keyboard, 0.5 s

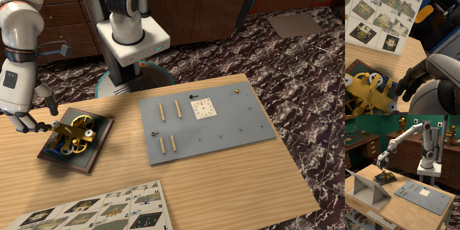R -372 548 284, 0 100 -1, -30 0 -95, 30, tips 21 41 176, 34 92 178, 9 92 178, -14 57 94, -31 56 85. Base. Camera 661, 4 87 49, 100 -5 0

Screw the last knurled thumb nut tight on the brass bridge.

> d2 f3 w1
